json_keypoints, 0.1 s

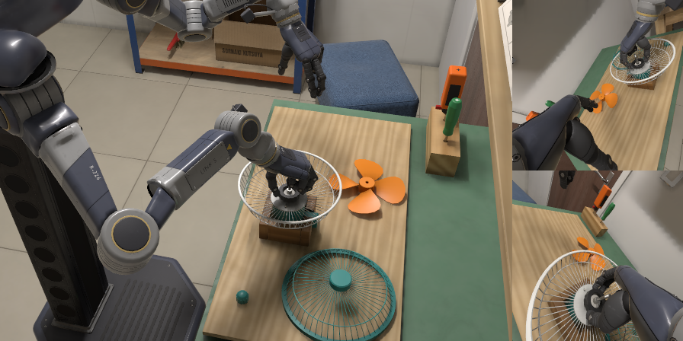R 509 -15 127, 0 0 -100, 88 48 0, 39, tips 15 21 124, 24 73 125, 6 75 125, -10 43 56, -22 42 51. L 480 257 218, 0 -1 -100, -81 58 0, 96, tips 15 12 123, 24 -106 124, 7 -106 125, -10 -40 66, -21 -39 60. Base. Camera 641 -917 1052, -16 70 -69, 98 22 0
{"right": {"points": [509.7, -14.8, 246.6, 483.8, -28.7, 126.7, 535.2, -0.6, 126.6], "thumb": [14.8, 20.8, 124.0], "index": [24.0, 73.5, 124.9], "middle": [5.9, 75.5, 124.9], "ring": [-9.7, 43.2, 55.7], "little": [-21.9, 42.0, 51.1]}, "left": {"points": [480.4, 258.4, 337.8, 432.9, 291.2, 217.6, 527.1, 223.5, 217.9], "thumb": [15.0, 12.4, 122.9], "index": [23.7, -106.1, 124.1], "middle": [6.5, -106.2, 125.5], "ring": [-10.0, -40.0, 66.1], "little": [-21.1, -38.9, 60.0]}, "base": [0.0, 0.0, 0.000]}

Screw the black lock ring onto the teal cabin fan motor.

{"right": {"points": [510.7, -14.1, 245.1, 488.6, -15.8, 125.1, 532.4, -12.2, 125.0], "thumb": [17.0, 49.8, 115.1], "index": [22.2, 59.7, 121.9], "middle": [5.7, 61.2, 120.8], "ring": [-10.2, 42.8, 55.6], "little": [-21.4, 41.2, 51.4]}, "left": {"points": [480.6, 258.4, 337.6, 433.2, 291.2, 217.5, 527.4, 223.5, 217.8], "thumb": [15.0, 12.5, 123.2], "index": [23.6, -106.3, 124.6], "middle": [5.9, -106.1, 125.8], "ring": [-10.0, -40.0, 65.9], "little": [-20.8, -38.9, 60.0]}, "base": [-0.2, -0.1, 0.000]}
